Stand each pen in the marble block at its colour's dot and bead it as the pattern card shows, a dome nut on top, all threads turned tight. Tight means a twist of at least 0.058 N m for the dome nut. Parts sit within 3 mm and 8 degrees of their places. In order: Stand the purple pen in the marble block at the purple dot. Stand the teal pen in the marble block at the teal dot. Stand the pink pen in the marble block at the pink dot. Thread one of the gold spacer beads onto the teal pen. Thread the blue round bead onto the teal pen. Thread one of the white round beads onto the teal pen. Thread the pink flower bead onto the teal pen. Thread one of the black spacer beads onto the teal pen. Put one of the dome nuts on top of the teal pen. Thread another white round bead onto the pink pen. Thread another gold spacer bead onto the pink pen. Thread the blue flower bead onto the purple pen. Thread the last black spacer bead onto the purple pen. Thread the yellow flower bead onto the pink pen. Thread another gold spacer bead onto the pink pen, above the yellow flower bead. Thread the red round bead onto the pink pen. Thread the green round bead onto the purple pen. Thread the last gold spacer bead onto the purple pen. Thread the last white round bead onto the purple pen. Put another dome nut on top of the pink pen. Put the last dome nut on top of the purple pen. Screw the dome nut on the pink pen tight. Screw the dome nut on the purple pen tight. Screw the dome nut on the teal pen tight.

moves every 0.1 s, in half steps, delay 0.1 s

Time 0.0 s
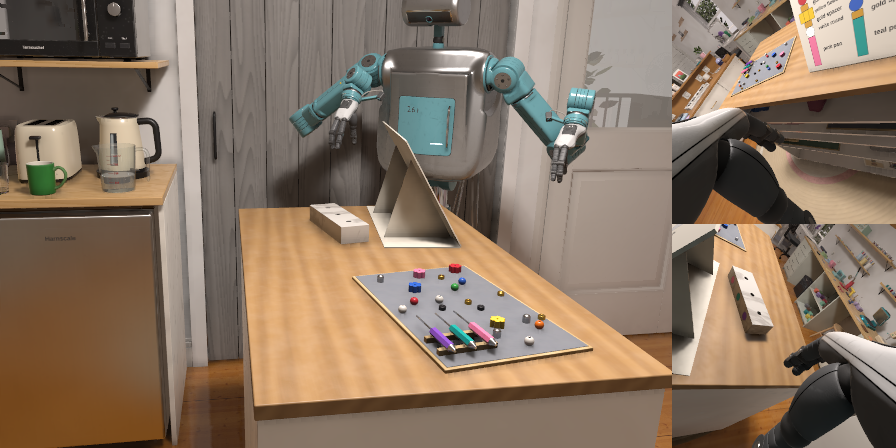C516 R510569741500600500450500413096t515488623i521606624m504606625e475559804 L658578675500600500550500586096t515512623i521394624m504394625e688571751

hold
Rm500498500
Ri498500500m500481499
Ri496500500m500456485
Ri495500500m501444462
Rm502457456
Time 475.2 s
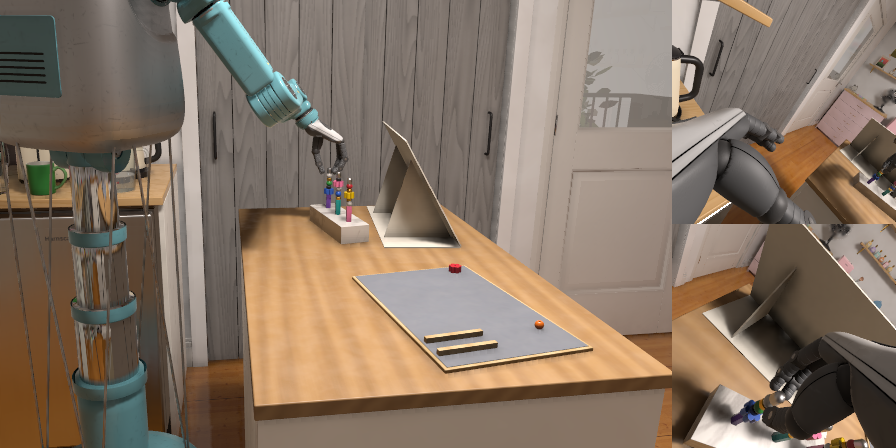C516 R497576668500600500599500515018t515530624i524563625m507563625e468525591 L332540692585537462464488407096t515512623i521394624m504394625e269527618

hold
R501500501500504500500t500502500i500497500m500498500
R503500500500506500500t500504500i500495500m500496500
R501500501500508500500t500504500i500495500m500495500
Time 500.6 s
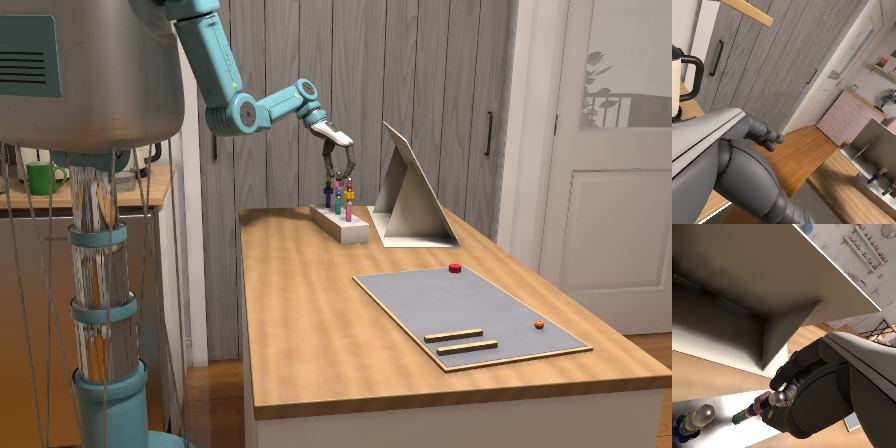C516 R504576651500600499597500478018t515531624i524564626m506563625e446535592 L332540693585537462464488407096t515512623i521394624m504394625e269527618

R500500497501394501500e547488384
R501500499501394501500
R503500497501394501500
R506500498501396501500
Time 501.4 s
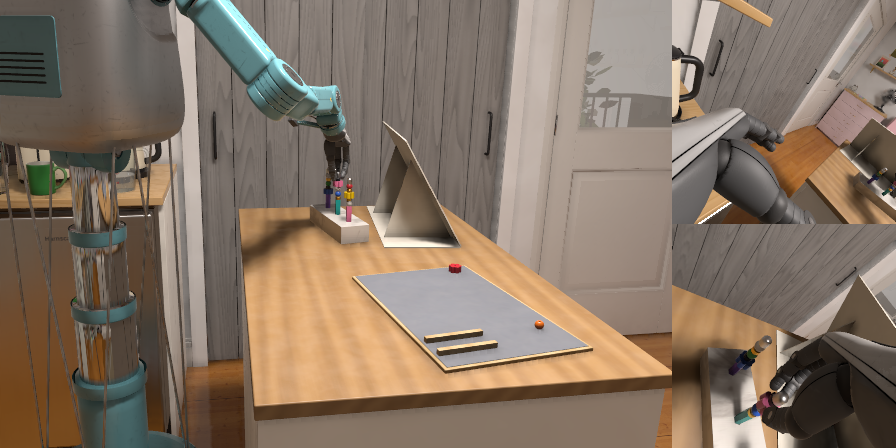C516 R503577651501600499526501597018t515530624i524564626m507564625e478513560 L332540692585537462464488407096t515512623i521394624m504394625e269527618

R513496499501418501500
R513496499500420500500
R508496501500412500500
R505498503501404501500
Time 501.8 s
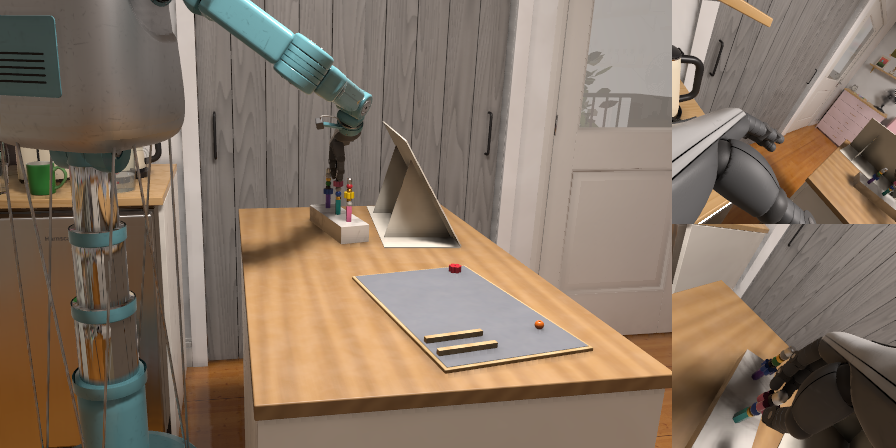C516 R504577650501600499464501593018t515530624i524564626m507564625e486506569 L332540693585537462464488407096t515512623i521394624m504394625e269527618

R504498504501398501500
R503498503500394500500
R503498503500394500500
R503498503499398499500
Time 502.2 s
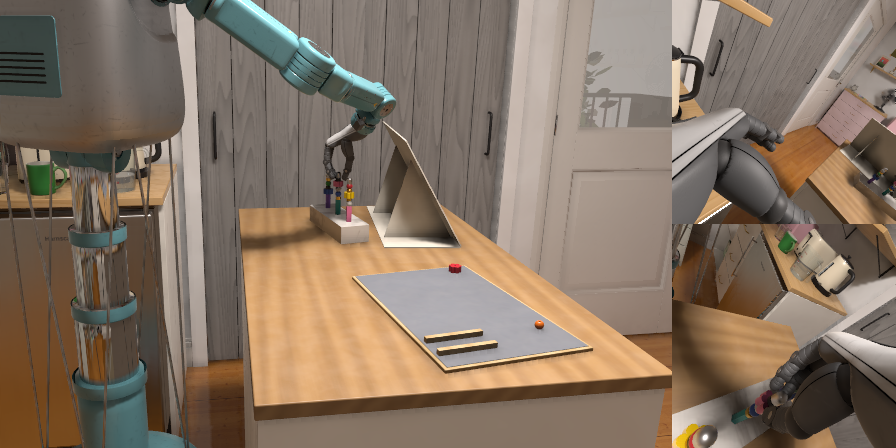C516 R505577651500600502410499543018t515530624i524564626m507564625e486507592 L332540693585537462464488407096t515512623i521394624m504394625e269527618

R501496501497432500500
hold
hold
R503500497499500499500
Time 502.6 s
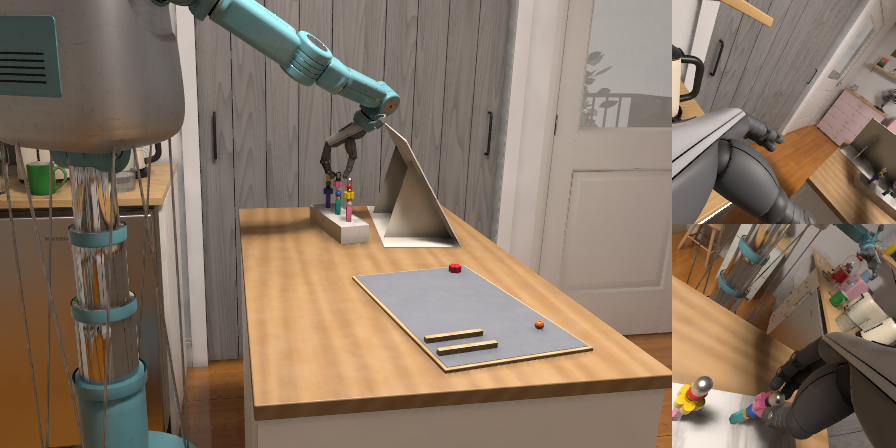C516 R505576651500600501401499514018t515530624i524564626m507564625e485504604 L332540693585537462464488407096t515512623i521394624m504394625e269527618

hold
Rt500502500i500497500m500498500
R500500500500504500500t500505500i500494500m500495500
R500500500500506500500
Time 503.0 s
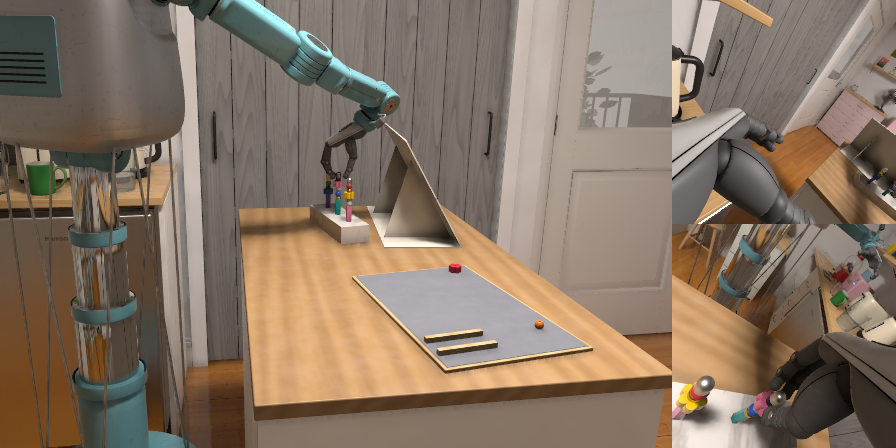C516 R505576651500600501401500515015t515532624i524561626m507562625e485504604 L332540693585537462464488407096t515512623i521394624m504394625e269527618

R501500499500506500500t500505500i500496500m500495500
R500500500500506500500t500506499i499496499m499497499
R500500500500508500500t501512496i499494498m499495498
R500500500500512500500t501514495i498493497m499494497
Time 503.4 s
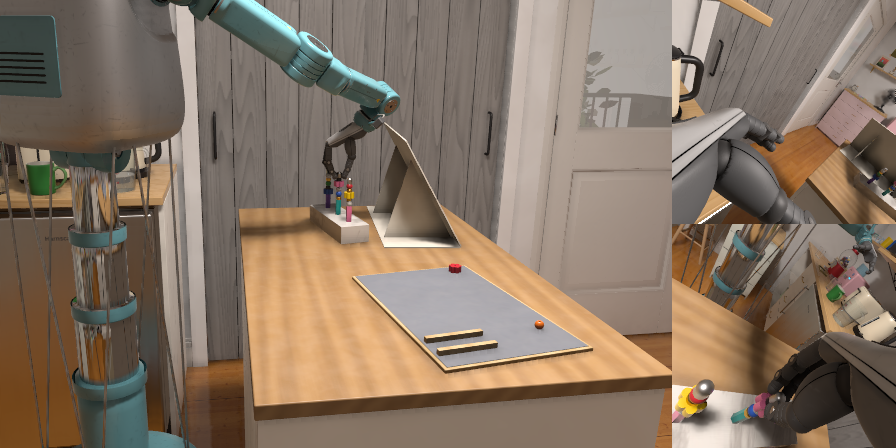C516 R505576651500600501402500520006t515537624i524557625m506558625e485504602 L332540693585537462464488407096t515512623i521394624m504394625e269527618

R500502500500544500500t502510496i499494498m500496498
R500502497500582500500t501509497i499493498m500495498e512514390
R500500494500602500500t502508497
R499500496500606500500
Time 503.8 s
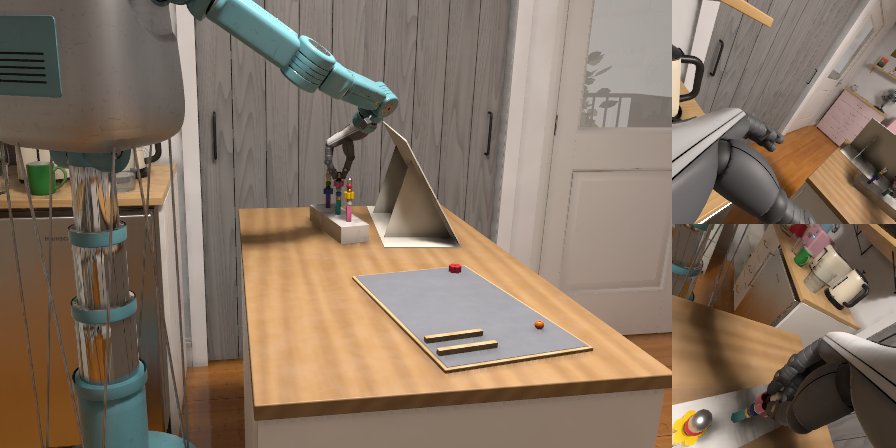C516 R505576651501600499423501564004t514538623i524556625m506557625e487506584 L332540693585537462464488407096t515512623i521394624m504394625e269527618

R499500499503602500500i498495498
R497500500503594500500t502508498m500497499
R497500500501588501500i499496499e493488434
R496500501501584501500e472520450
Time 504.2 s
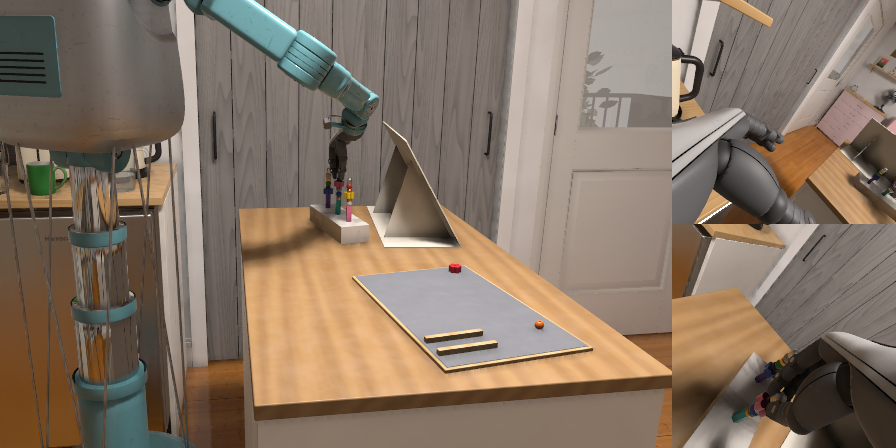C516 R505576650500600499483501599005t514537624i524556625m506557625e487504565 L332540693585537462464488407096t515512623i521394624m504394625e269527618

R494500502503584500500t502507498e453548462
R496500501501588499500t502506498i499496498
R499500501500594500500t502504499i499497499m500498500e419584499
R501500501500600500500i499498499m500499499
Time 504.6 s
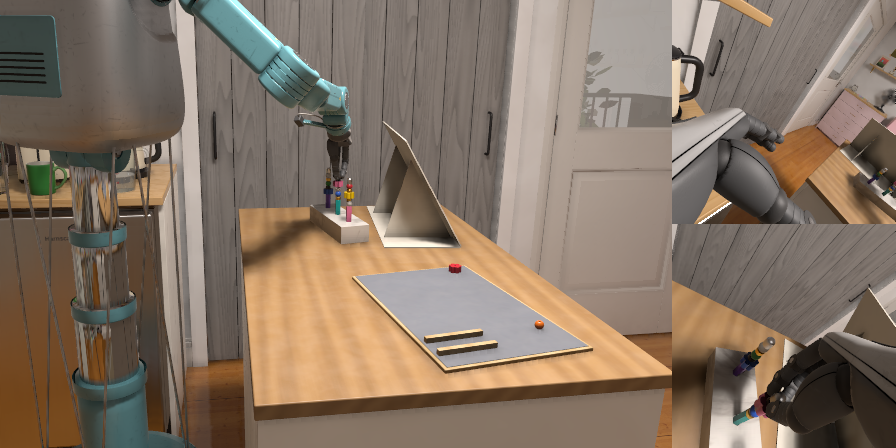C516 R504576651499600500545501589005t514537624i524556625m506557625e474517560 L332540692585537462464488407096t515512623i521394624m504394625e269527618

R501500501499606499500
R500500503499608499500t502504499
R498500504499608499500
R498500504499608499500t502506499i499497499m500497500
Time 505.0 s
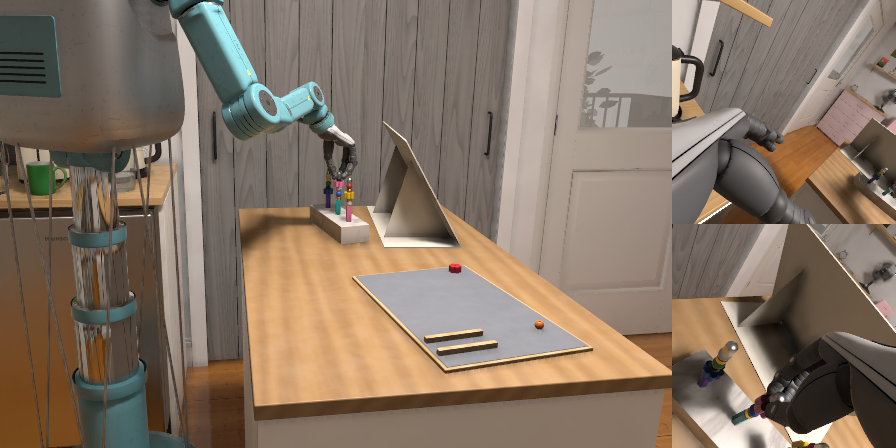C516 R504576651499600500595500532006t515536624i524556625m506558625e455533574 L332540693585537462464488407096t515512623i521394624m504394625e269527618

R498500504497608500500t502507498i499496499m500497499e449520614
R497500505497606500500e473500615
R497500505497606500500t502505498i499497499m500498499
R498500504499606501500t502504499m500499500
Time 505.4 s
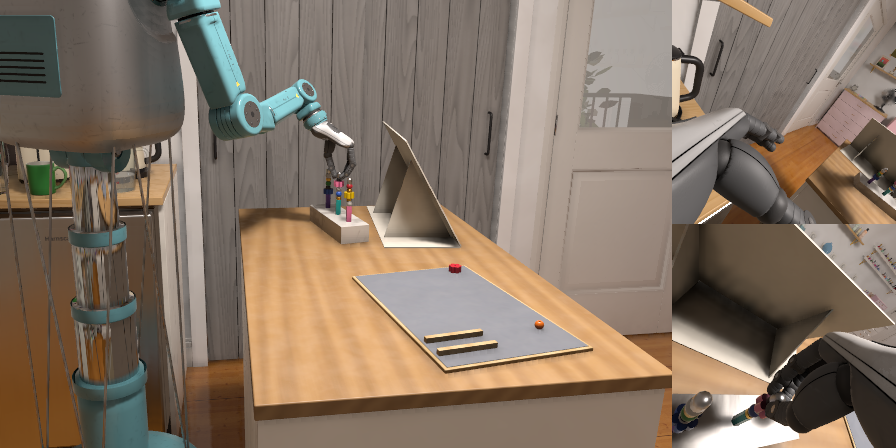C516 R504576651500600501589500455005t515537624i524556626m507557625e447534598 L332540693585537462464488407096t515512623i521394624m504394625e269527618

R498500504499606501500t502503499e506460612
R498500504499606501500t502505499
R498498504499606501500m500498499
R497498505499576501500t502505499
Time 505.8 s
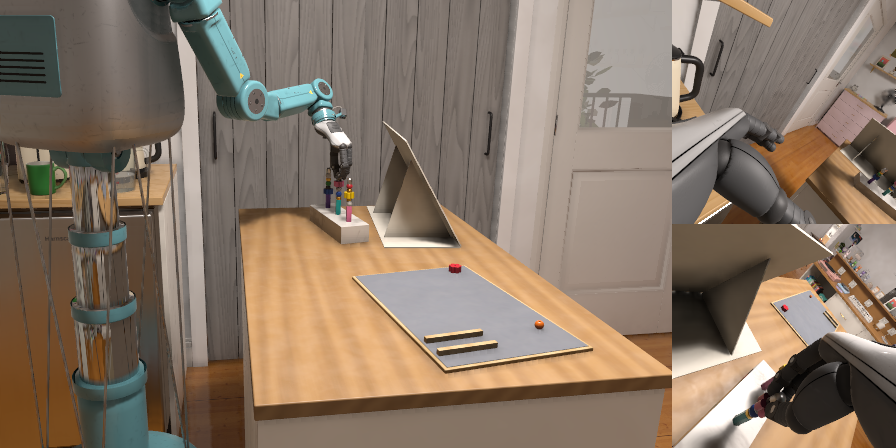C516 R505576651500600501531501405006t515536624i524556625m507557625e450524620 L332540693585537462464488407096t515512623i521394624m504394625e269527618

R498498504499532501500
hold
R499500499500500500500t501503499
R499500501i499498499m500499499
